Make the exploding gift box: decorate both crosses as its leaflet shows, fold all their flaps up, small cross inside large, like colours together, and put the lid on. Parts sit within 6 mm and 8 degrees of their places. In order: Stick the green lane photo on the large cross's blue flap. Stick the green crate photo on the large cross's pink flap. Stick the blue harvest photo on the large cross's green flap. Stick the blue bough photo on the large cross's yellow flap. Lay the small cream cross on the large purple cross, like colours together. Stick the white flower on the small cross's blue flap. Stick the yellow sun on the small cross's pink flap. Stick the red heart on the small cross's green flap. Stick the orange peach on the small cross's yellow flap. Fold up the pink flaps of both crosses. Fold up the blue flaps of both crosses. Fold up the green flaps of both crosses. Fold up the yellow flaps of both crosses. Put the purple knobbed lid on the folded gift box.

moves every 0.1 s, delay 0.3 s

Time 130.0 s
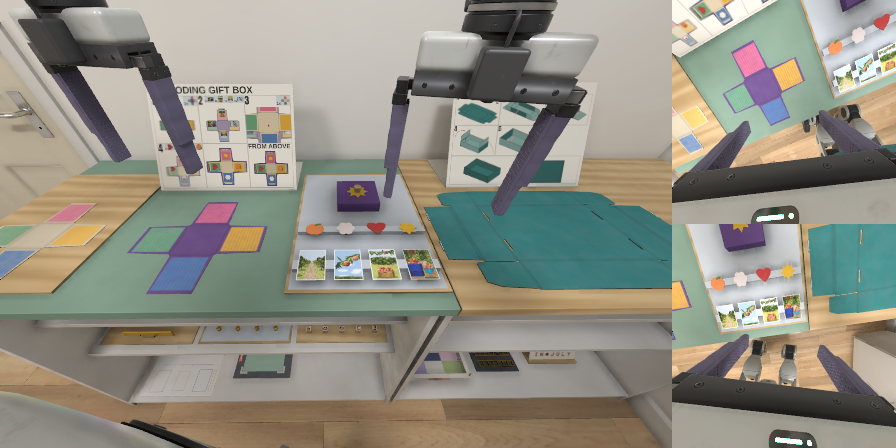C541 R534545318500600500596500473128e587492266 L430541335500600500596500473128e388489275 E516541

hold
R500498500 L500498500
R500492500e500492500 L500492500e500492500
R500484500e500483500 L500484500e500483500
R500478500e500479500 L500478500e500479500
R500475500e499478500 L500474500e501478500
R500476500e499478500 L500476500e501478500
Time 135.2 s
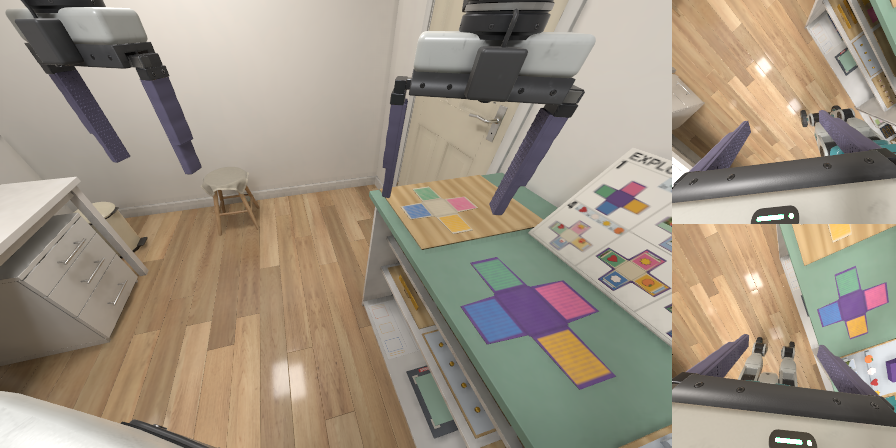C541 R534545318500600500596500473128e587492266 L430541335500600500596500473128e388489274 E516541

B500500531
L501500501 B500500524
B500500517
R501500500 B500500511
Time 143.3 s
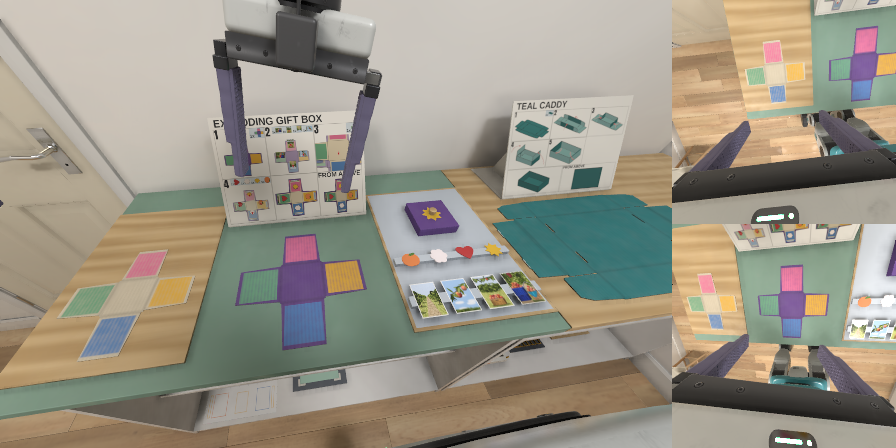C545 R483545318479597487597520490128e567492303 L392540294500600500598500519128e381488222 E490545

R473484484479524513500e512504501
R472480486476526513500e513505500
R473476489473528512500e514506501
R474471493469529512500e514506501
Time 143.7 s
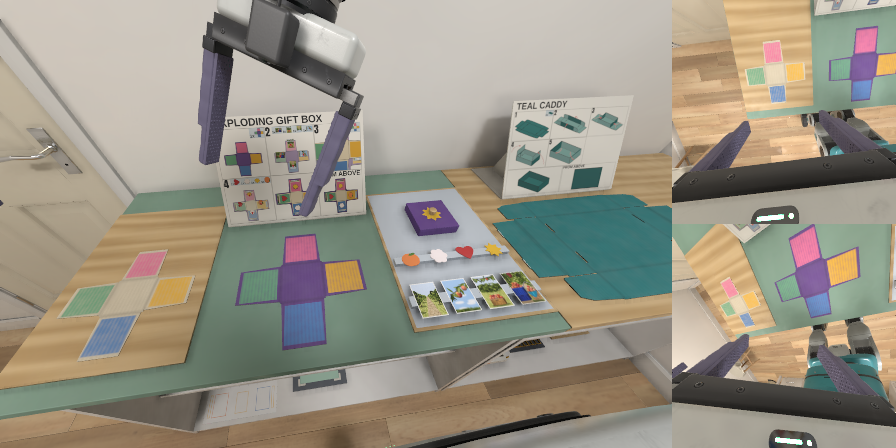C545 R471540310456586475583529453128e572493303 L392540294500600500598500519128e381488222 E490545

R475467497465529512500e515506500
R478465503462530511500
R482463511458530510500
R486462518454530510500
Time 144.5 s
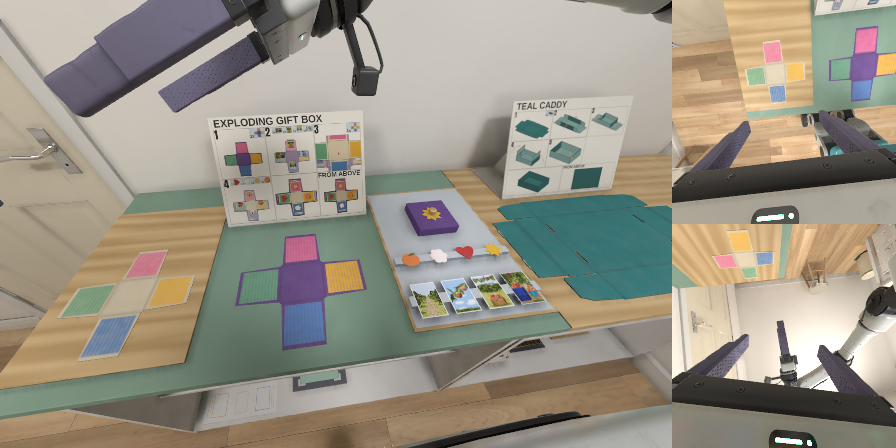C545 R452512312408530475509452413128e585499303 L392540294500600500598500519128e381488222 E490545

R516490553443527512500
R523499555442527513500
R529510555442527514500
R535523554442527515500
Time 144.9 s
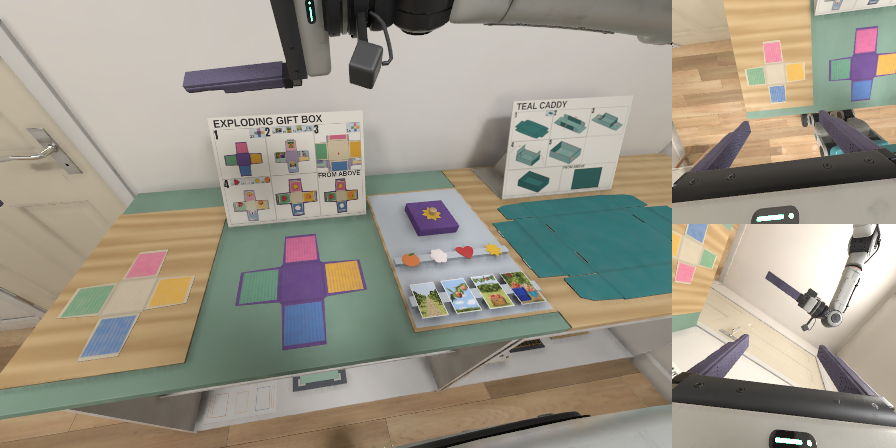C545 R454502332400504504495402479128e592502301 L392540294500600500598500519128e380488222 E490545

R540533550443527517500e516510495
R544543543444528517500e515509494
R548552534445529517500e514509494
R550560523447531517500e514507493
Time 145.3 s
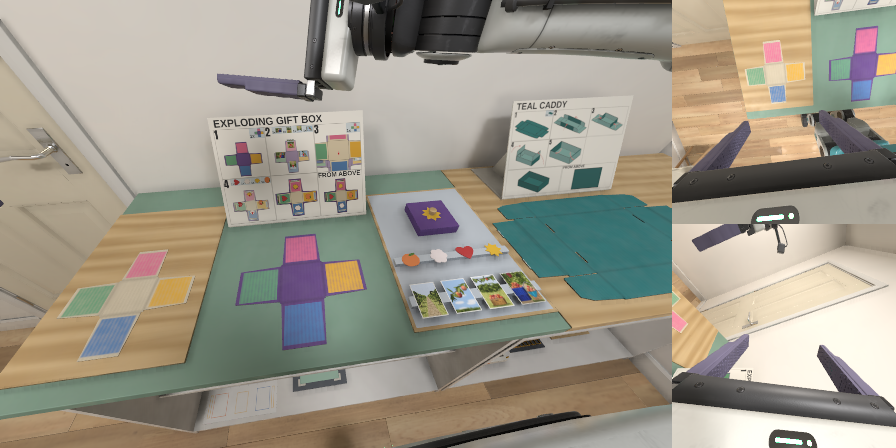C545 R468509356410505542525425561128e600506299 L392540294500600500598500519128e381488222 E490545

R551564512450532516500e513506493
R549561502454531515500e512506493
R546555494458531515500e510504493
R543552487461531513500
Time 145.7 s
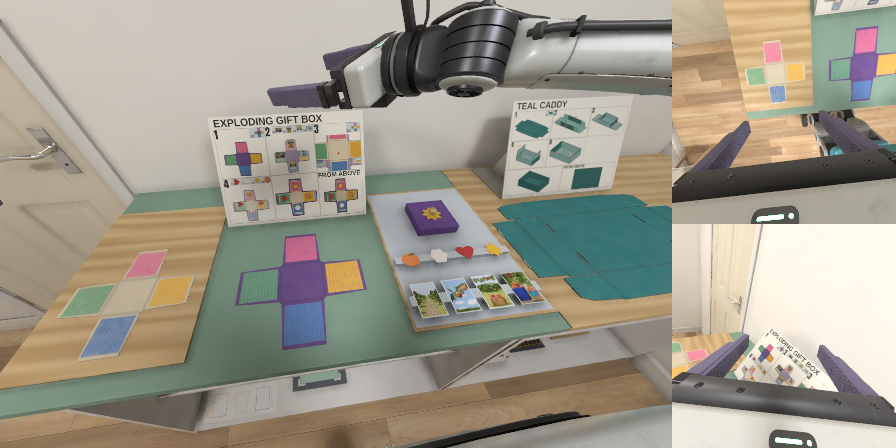C545 R490533369432531566569500572128e606511296 L392539294500600500598500519128e381488222 E490545

R541549480464531511500
R539546475466531510500
R537542470469531508500
R536538466471530505500
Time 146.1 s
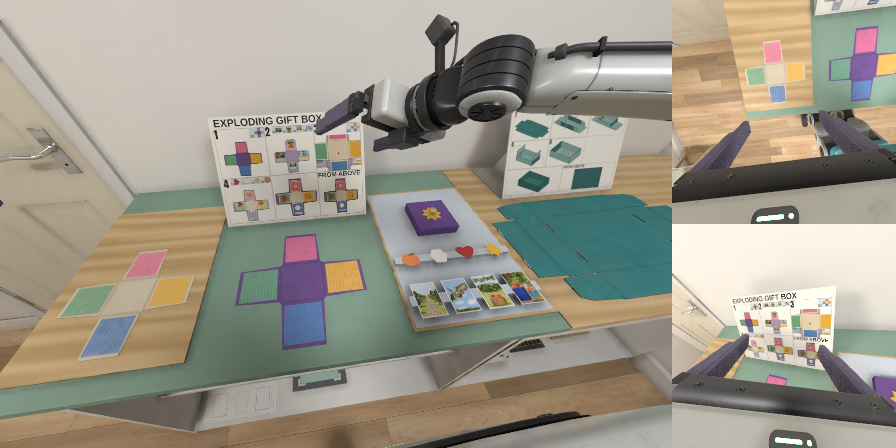C545 R510558365454561564586548516128e611514293 L392539294500600500598500519128e381488222 E490545

R533533464473528503500
R530528463476527502500
R527524463479525501500
R525520464481523499500
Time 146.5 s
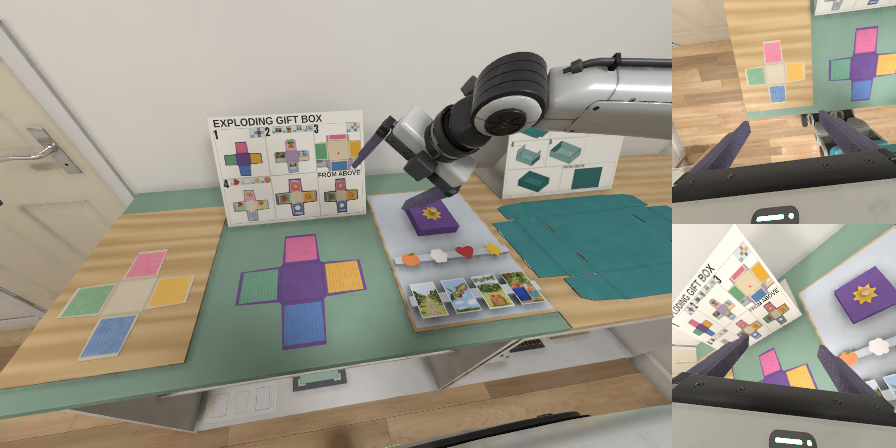C545 R527576351473584547573550452128e615517291 L392539294500600500598500519128e381488222 E490545

R523516465482521498500
R520512468484519497500
R517509471487517497500
R515507474489514496500
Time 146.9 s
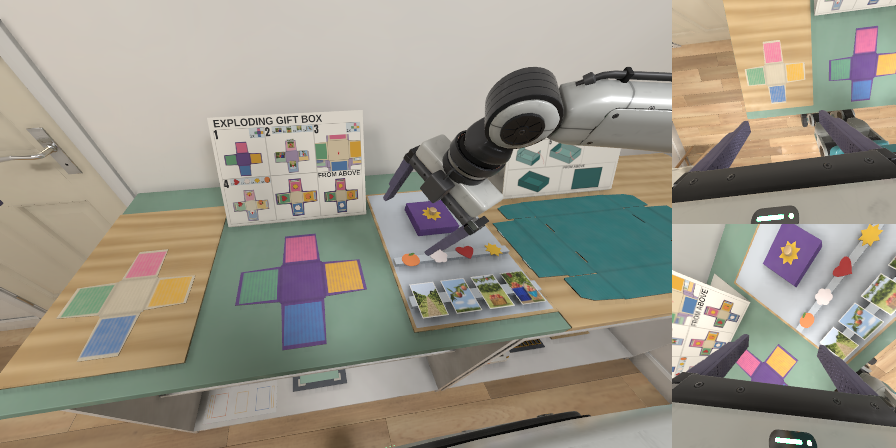C545 R539586335487596525547529416128e618519288 L392539294500600500598500519128e380488222 E490545

R514506477490512496500
R511504481492510497500
R508502485494507498500
R506501489496505498500
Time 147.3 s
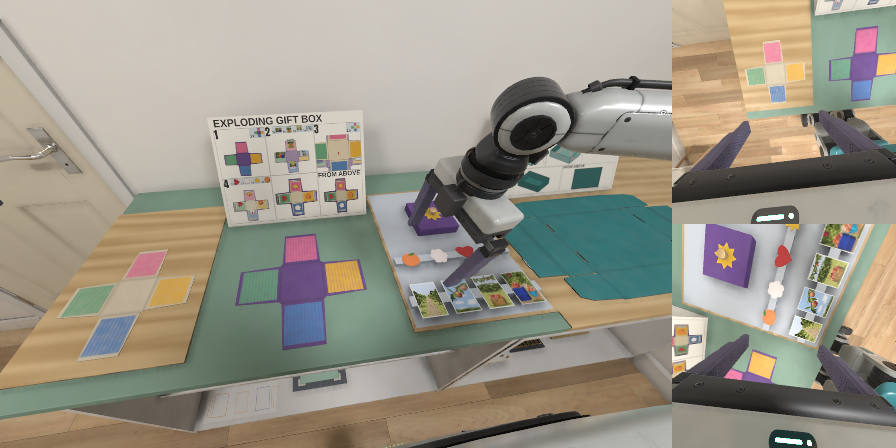C545 R547590322496600509525509404128e619520287 L392539294500600500598500519128e381488222 E490545

R504501494497503499500
hold
hold
hold
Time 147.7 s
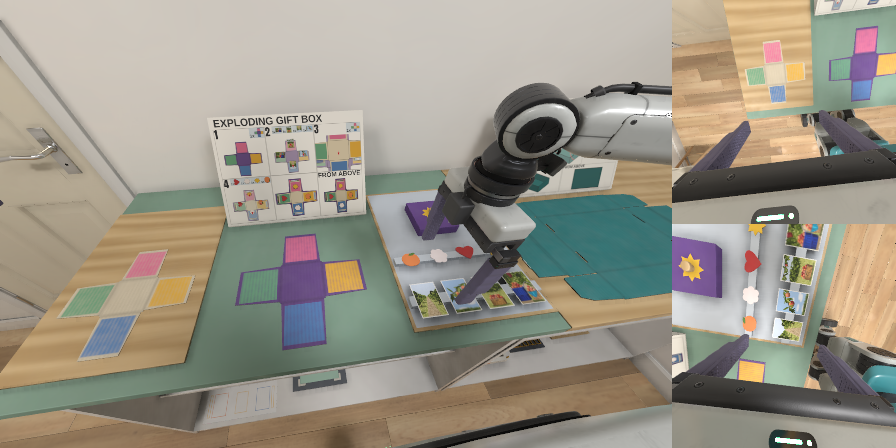C545 R550591316500600501515501401128e620520286 L392539294500600500598500519128e381488222 E490545

L499500500
L496500499
L492500497501500500500
L487500495502500500500e497503490
L482500494502500499500e497503487
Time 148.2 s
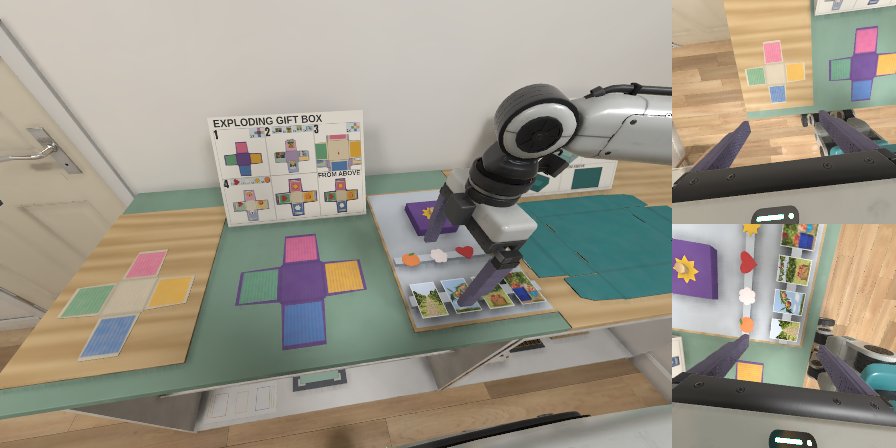C545 R551591316500600500514500401128e620520286 L391539294500600500598500519128e380488221 E490545

L478501492503500499500e495506486
L474503490503500499500e493509483
L471505488503501499500e493511482
L469508487503501498500e493514481
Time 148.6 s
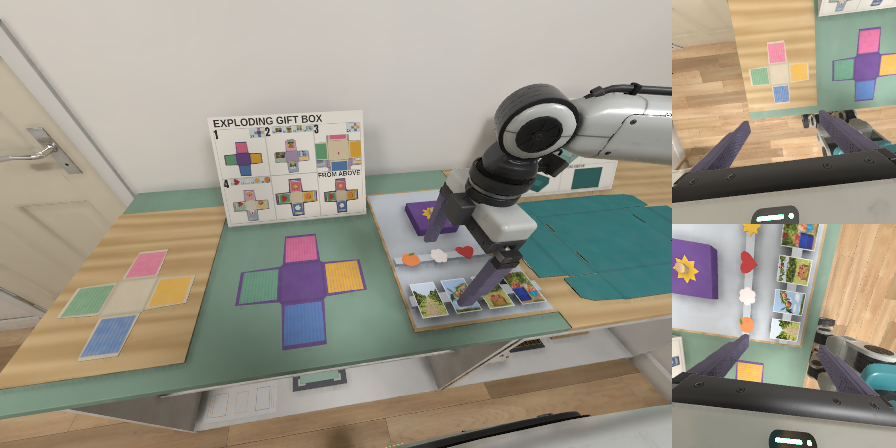C545 R551591316500600500514500401128e620520286 L385539292501600503598498519128e378490216 E490545

L469511485504502498500e492517480
L469515484504503498500e491520480
L470519484503504497500e491523482
L472524486503506497500e491525485
